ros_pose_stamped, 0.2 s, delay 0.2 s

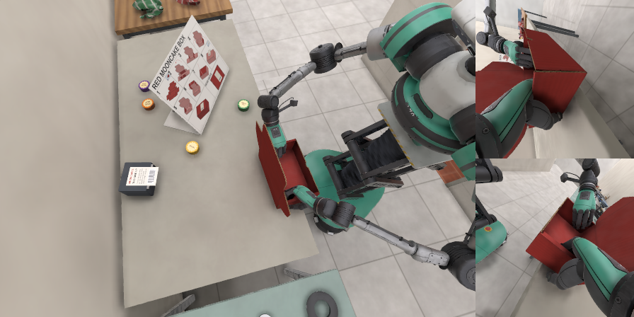R 489 -93 798, -1 5 -100, -10 99 5, 22, tips 15 29 124, 21 67 125, 4 67 125, -12 68 121, -28 70 110. L 514 137 799, 63 2 -78, -1 100 2, 4, tips 14 -31 125, 20 -50 124, 5 -51 124, -12 -51 121, -27 -50 109. Base. Camera 717 283 1639, -6 -40 -91, -98 22 -3
right_pose: {position: {x: 0.4891, y: -0.0927, z: 0.7978}, orientation: {x: 0.050, y: -0.998, z: -0.027, w: 0.003}}
right_gripper: {position: 0.0223}
right_thumb: {thumb_x: 0.0154, thumb_y: 0.0294, thumb_z: 0.1238}
right_index: {index_x: 0.0212, index_y: 0.0668, index_z: 0.1253}
right_middle: {middle_x: 0.0044, middle_y: 0.0667, middle_z: 0.1248}
right_ring: {ring_x: -0.0124, ring_y: 0.0676, ring_z: 0.1212}
right_little: {little_x: -0.0277, little_y: 0.0695, little_z: 0.1095}
left_pose: {position: {x: 0.5142, y: 0.1373, z: 0.7991}, orientation: {x: -0.002, y: 0.943, z: 0.010, w: 0.334}}
left_gripper: {position: 0.0041}
left_thumb: {thumb_x: 0.0140, thumb_y: -0.0314, thumb_z: 0.1245}
left_index: {index_x: 0.0200, index_y: -0.0503, index_z: 0.1245}
left_middle: {middle_x: 0.0048, middle_y: -0.0506, middle_z: 0.1243}
left_ring: {ring_x: -0.0122, ring_y: -0.0506, ring_z: 0.1208}
left_little: {little_x: -0.0269, little_y: -0.0498, little_z: 0.1085}
base: {forward: 0.0000, left: 0.0000, turn_left: 0.000}

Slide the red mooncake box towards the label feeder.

right_pose: {position: {x: 0.5090, y: -0.0868, z: 0.8045}, orientation: {x: 0.032, y: -0.992, z: -0.002, w: -0.120}}
right_gripper: {position: 0.0248}
right_thumb: {thumb_x: 0.0147, thumb_y: 0.0269, thumb_z: 0.1238}
right_index: {index_x: 0.0212, index_y: 0.0662, index_z: 0.1253}
right_middle: {middle_x: 0.0044, middle_y: 0.0674, middle_z: 0.1248}
right_ring: {ring_x: -0.0124, ring_y: 0.0681, ring_z: 0.1212}
right_little: {little_x: -0.0278, little_y: 0.0699, little_z: 0.1095}
left_pose: {position: {x: 0.5125, y: 0.1374, z: 0.7825}, orientation: {x: 0.002, y: 0.944, z: 0.011, w: 0.331}}
left_gripper: {position: 0.0000}
left_thumb: {thumb_x: 0.0176, thumb_y: -0.0560, thumb_z: 0.1160}
left_index: {index_x: 0.0199, index_y: -0.0416, index_z: 0.1208}
left_middle: {middle_x: 0.0049, middle_y: -0.0470, middle_z: 0.1225}
left_ring: {ring_x: -0.0121, ring_y: -0.0498, ring_z: 0.1205}
left_little: {little_x: -0.0273, little_y: -0.0503, little_z: 0.1087}
